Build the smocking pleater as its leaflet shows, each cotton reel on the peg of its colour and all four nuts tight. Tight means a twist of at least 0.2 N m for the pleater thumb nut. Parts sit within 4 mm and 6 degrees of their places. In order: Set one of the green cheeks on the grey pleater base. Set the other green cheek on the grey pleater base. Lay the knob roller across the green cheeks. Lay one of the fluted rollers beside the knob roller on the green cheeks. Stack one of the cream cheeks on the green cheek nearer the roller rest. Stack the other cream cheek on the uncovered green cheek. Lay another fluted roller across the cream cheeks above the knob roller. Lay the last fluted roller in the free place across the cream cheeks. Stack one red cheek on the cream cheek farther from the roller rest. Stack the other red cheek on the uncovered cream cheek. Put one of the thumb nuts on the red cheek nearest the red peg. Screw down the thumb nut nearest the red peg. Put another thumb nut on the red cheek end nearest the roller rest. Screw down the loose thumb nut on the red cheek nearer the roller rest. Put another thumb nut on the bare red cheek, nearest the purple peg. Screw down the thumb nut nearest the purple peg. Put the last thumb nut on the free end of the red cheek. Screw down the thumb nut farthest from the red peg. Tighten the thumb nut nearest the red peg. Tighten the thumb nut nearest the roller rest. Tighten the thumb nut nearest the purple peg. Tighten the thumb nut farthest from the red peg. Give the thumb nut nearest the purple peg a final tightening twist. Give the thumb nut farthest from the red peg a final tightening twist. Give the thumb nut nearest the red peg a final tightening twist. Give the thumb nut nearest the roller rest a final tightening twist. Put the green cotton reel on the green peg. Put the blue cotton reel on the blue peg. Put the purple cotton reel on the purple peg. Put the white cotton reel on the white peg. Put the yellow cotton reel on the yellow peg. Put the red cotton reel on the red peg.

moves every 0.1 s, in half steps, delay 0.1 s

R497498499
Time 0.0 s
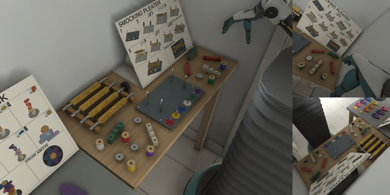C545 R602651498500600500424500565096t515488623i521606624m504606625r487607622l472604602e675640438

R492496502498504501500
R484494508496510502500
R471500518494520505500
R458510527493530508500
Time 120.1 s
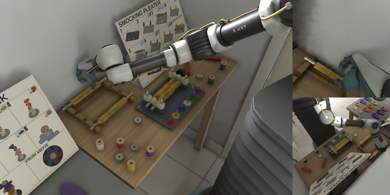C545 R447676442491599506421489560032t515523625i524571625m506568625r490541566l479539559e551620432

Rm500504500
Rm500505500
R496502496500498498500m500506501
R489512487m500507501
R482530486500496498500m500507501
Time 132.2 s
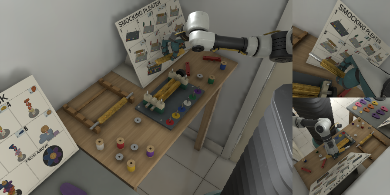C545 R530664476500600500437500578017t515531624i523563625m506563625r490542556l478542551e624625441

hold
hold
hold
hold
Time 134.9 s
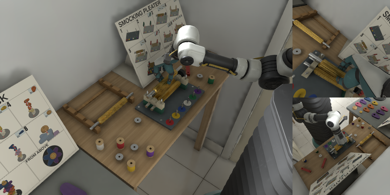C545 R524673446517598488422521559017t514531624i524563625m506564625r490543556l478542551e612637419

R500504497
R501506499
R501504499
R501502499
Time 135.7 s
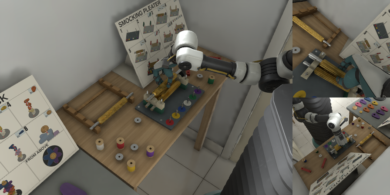C545 R524677446518598488423521560017t514531624i524563625m506564625r490543556l478542551e611638417

R501502499t503521493m499489495
hold
hold
R501498499t502516495i499492498m500491496
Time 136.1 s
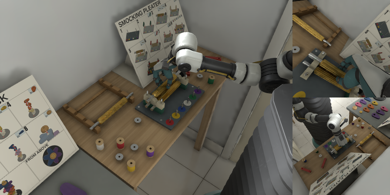C545 R524679446518598489422521560017t514531624i524563625m506564625r490543556l478542551e611638417

Rt501506499i500497500m500497499
Rt500499500i500501500m500501500
Rt500497500i500503500m500503500
Rt500495500i500505500m500505500
Rt500492500i500508500m500508500r500498503l501498502
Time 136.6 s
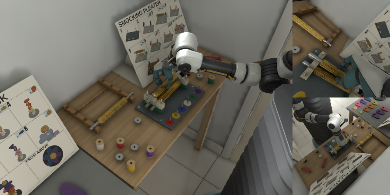C545 R524679446518598489422521560021t514529624i524565625m506565625r490543556l478542551e611638417

Rt501494500i500505500m500505500r500497504l500499503
Rr500500505l501498506
Rr500499503
Rr500500502l500500502
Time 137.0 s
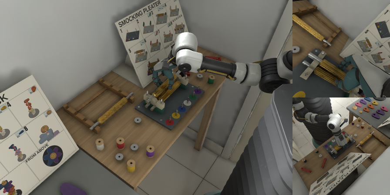C545 R524679446518598489423521560035t515522624i524571626m506572625r490541560l478540554e611638417

Rr500500502l500500502
Rr500501503
Rr500500502l501499502
Rr500500502
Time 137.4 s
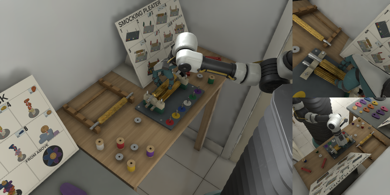C545 R524679446518598489423521560035t515521624i524571626m506572625r490541564l478539558e611638417

Rl500500501
Rr500499501
R499488499r500499501
R497470500
R490460498501500501500
R480462494503500503500
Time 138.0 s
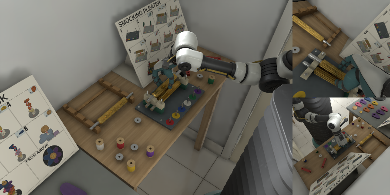C545 R524677446518598489423521560035t515521624i524571626m506572625r490540566l478539560e611638417

R462468478504500504500t500504500i500498500m500499500
R442470462505500509500t500508499i499496499m500497499r500501498l501500498
R422470447508498512500t500501500i500499500m500499500r500500501l501500500
R411472441511498514500i500501500r500500501
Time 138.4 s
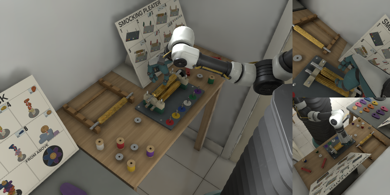C545 R517671443514599491422517560030t515525624i524570625m506571625r490540565l478539559e604638412

R407472440511498514500l500500501
R407474440509500516500
R408478438511500517500t500499500
R407488437511500517500
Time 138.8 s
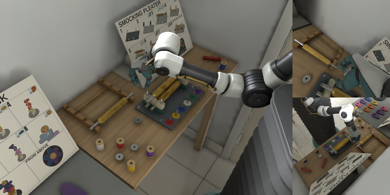C545 R498666432505600498420505560032t515523624i524570625m506570625r490540566l479539560e590636397

R411506438509498516500
R421528446508498514500
R443546460507498510500
R468550475504500507500
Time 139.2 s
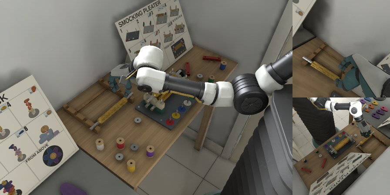C545 R479667420495600504420493559032t515523624i524570625m506571625r490540566l479539560e579631386

R488542490
R499530496
R501516499
hold
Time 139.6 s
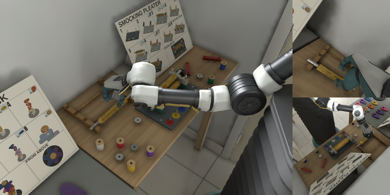C545 R475676417492600506420490559033t515523624i524570625m506571625r490540566l479539560e577629385

hold
hold
R500510500
R500526503
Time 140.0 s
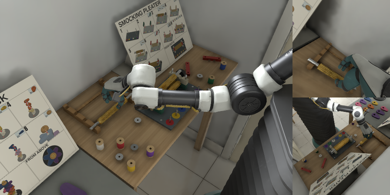C545 R475677417492599506420490559033t515523624i524570625m506571625r490540566l479539560e577629385

R498542504
R497546503
R499538501
R500526500
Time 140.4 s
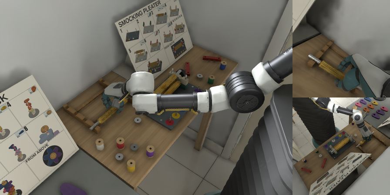C545 R474686418492600506420490559033t515523624i524570625m506571625r490540566l479539560e576629386

hold
R501500499
hold
Rt500505500i500495500m500496500
hold
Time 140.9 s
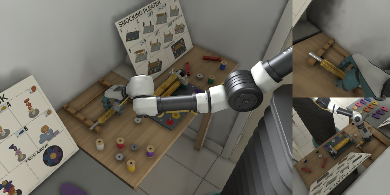C545 R474688418492599506420490559032t515523624i524570625m506570625r490540566l479539560e575628387

Ri500495500m500495500
Rt500504500i500495500m500495500
Rt500504500i500500499m500495500
Rt500504500i500501500m500501500
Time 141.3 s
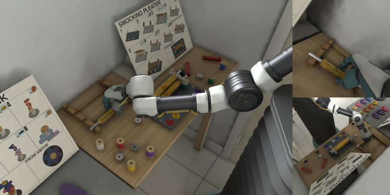C545 R474688418492599506420490559021t515529624i524565626m506565625r490540566l479539560e575628387

Rt500504499i500497499m500498499
Rt501512496i499492498m500494497r500500497l500500498
Rt502519493i498488497m500489496l501500497
Rt502521493i498488497m500489496r500500497
Rr500500497l501501497
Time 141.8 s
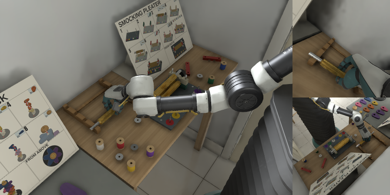C545 R474689418492600506420490559018t515531624i524564625m506564625r490540564l479539558e575628387

Rr500500497
Rr500500497l500500498
Rm499490496r500500497l500500498
hold
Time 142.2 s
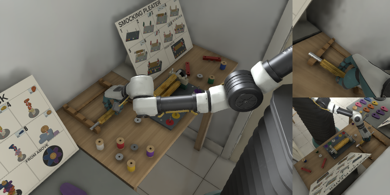C545 R474689418492599506420490559018t515531624i523563625m507563625r490540561l479540555e575628387

R501494499r500501497l500501498
R501482499500498500500
R503468500500496500500
R507448504500488497500r499501499l500501499
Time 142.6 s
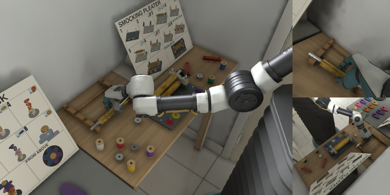C545 R474688418492600505420491559018t515531624i523563625m506563625r490541557l479541552e575628387

R515438507499478493500
R525440512497466489500
R532452514498456483500r500501499
R534464515499452482500
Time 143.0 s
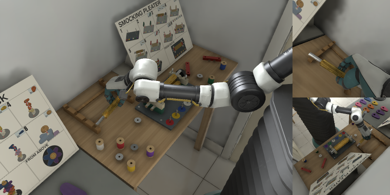C545 R478678420497600503410496544018t515531624i523563625m506563625r490542557l478542552e578630389

R531468515499450482500
R531472515500452483500
R531472515502452484500
R532474514503452483500
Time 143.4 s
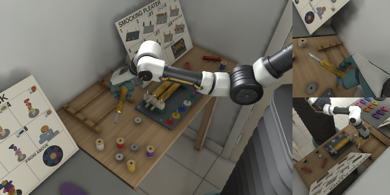C545 R484674424508600504401508512018t515531624i523564625m506564625r490542556l478542551e580631396

R534474515505450482500
R532474514506452483500
R534476512506452486500
R532476511506452486500
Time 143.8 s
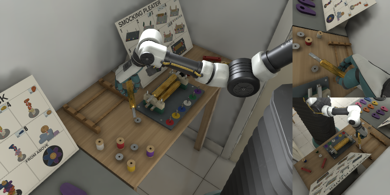C545 R491670427517598512404519480018t515531624i523564626m506564625r490542556l478542551e580630403

R534478512509452486500
R532478511509452486500
R534478509510450488500
R534478509510452488500
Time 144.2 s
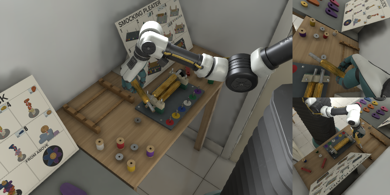C545 R497667430520595524418530451018t515531624i523564626m506564625r490542556l478542551e579628407

R534482507512452489500
R534484509512452489500
R534486509512450489500
R535488508513452490500
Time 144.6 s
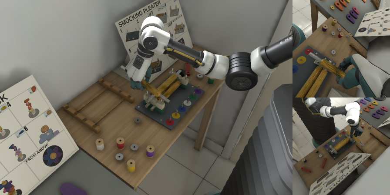C545 R504664433517591538441540430018t515531624i523564626m506564625r490542556l478542551e580628409

R535492505512452492500
R535494505513452493500
R534496507513452493500
R532496505514452495500
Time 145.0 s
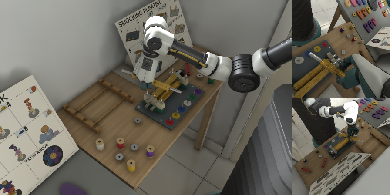C545 R510664435506587549469549418018t515531624i523564626m506564625r490542556l478542551e582630408

R532498505514452495500
R532498502514454498500
R534498504514454498500
R532498505514454498500
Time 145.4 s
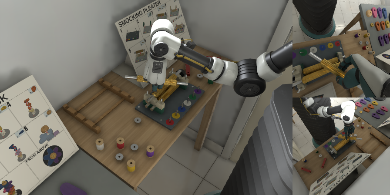C545 R515665437491582557498557418018t515531624i523564626m506564625r490542556l478542551e587633407

R531498506514452498500
R531496506514452500500
R531494506514454500500t501519493i499487496r500501500
R532494508513456502500
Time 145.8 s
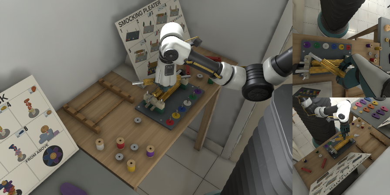C545 R521665439472576559524565428017t515532624i524564626m506564625r490542556l478542551e594636405

R532494505511456500500
R532494505511456500500
R531496506511456503500
R530502508511458503500
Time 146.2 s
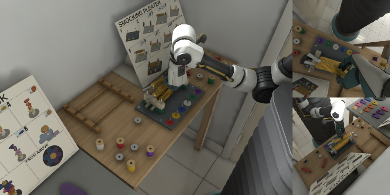C545 R526665440454571553543570444017t515532624i525564626m506565626r490543556l478542551e603639406

R528512506508462503500
R520524503507472502500
R513532502504484502500t502518494m499488495l500500499
R504528499
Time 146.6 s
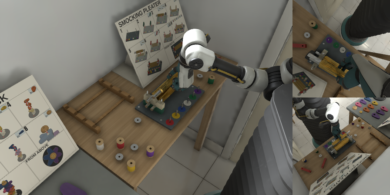C545 R530669442441567545554574459017t515532624i525564626m506565626r490543556l478542551e614641409

R503516497501498501500
R500504497
hold
hold
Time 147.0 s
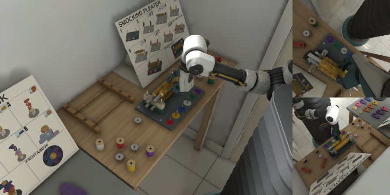C545 R530673442440567544554574461017t515532624i525564626m506565626r490543556l478542551e616641408

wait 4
R500496497500502500500
R497498497499504501500
R497502497499506501500
R497502497
R500504497
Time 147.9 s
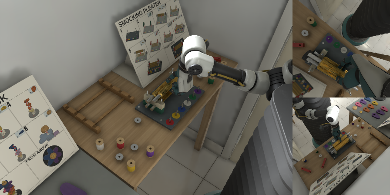C545 R530674442441567545552574459017t515532624i525564626m506565626r490543556l478542551e615641408

R500504497t503518494i497486495
R503506497
R502506496
R502506496
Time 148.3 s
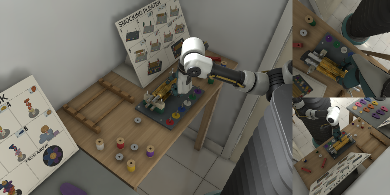C545 R529676442441567545552574458017t515532624i524564626m505564626r490543556l478542551e615641408

R500504497
R501504499
R501506499
R501506499
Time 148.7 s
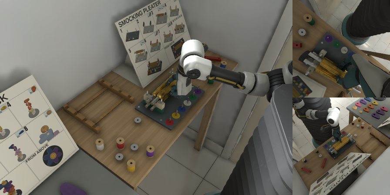C545 R529678442441567545552574458017t515531624i524564625m505564625r490543556l478542551e616641407

R501494499
Rt503521493i499489497
hold
hold
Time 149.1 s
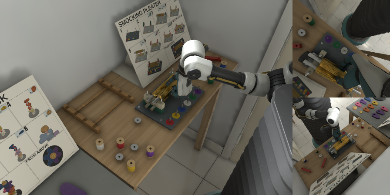C545 R530678442441567545552574458017t515530624i524563625m505563625r490543556l478542551e616641407

hold
hold
R499498499t502516495i498490497m500492497
Rt501506499i499496499m500497499
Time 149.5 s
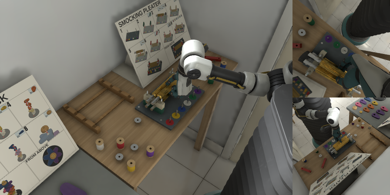C545 R530678442441567545552574458017t515531624i524563625m505563625r490543556l478542551e616641407

Rt500499500i500501500m500501500
Rt500497500i500503500m500503500
Rt500496500i500505500m500504500
Rt500493500i500509500m500507499r500500503l500499501
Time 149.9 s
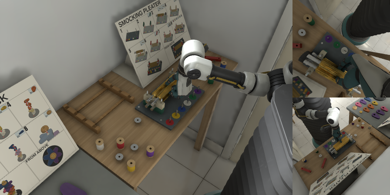C545 R530678442441567545552574458021t515529624i524564625m506566626r490543556l478542551e616641407

Ri500509500m500507499r500498506l501498505
Ri500508500m501506500r500499504l501499504
Rr500497504l501499506
Ri500505501r500498504
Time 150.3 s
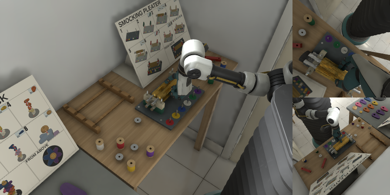C545 R530677442441567545552575458035t515522624i524571625m506573624r490542561l478540554e616641407

Ri500499500l500499504
Ri500497500m500502501l500500502
Ri500496500r500501502
Rm500501502
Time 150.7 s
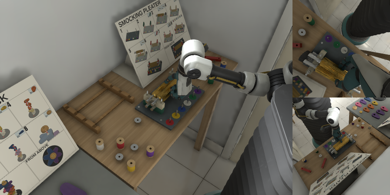C545 R529677442441567545552574458036t515522624i524573625m506573624r490540565l478539559e616641407

R504494496
R516482488
R522470482
R519458482499504499500m500499499
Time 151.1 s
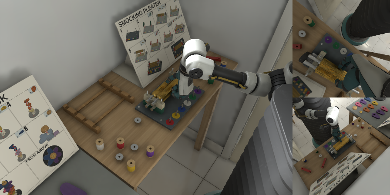C545 R531676441441567545552574458036t515522624i524572625m506574626r490541566l478539559e617641407

R509458489496510498500
R494466497494522497500m500499499
R484476501492532497500
R480482502489540497500
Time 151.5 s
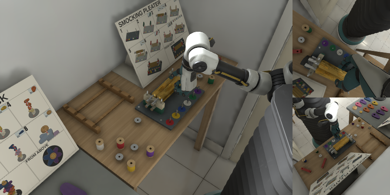C545 R533669439447569549548572451035t515522624i524572625m506572625r490541566l478539559e616641407

R480486505489544497500
R480486505487544498500
R480486505487544498500
R482486504486544500500
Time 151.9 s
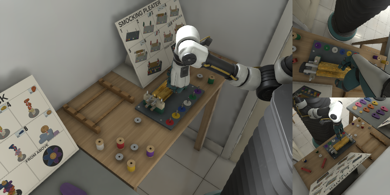C545 R529667441463574556533567433035t515522624i524572625m506572625r490541566l478539559e607639409

R482488504487546501500
R480488505487546501500
R479486504489546503500
R479484504489548503500
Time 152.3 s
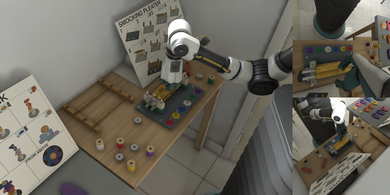C545 R526665442482579558509560421035t515522624i524572625m506572625r490541566l478539559e601637413

R480482502489548503500
R477480502487550501500
R477480502489550500500
R476478504489552500500
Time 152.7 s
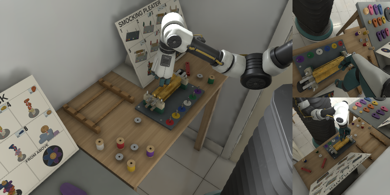C545 R522662443500584554481553418035t515522624i524572625m506572625r490541566l478539559e595633416

R474476502489552500500
R476474501487554498500
R476472501486554497500
R476470501483554497500
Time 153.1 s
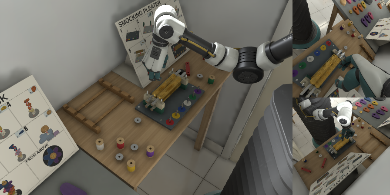C545 R518658443520588543452547426035t515522624i524572625m506572625r490541566l478539559e588629419

R475470499483554497500
R475468499482556495500
R476470501480554497500
R477474499479554498500
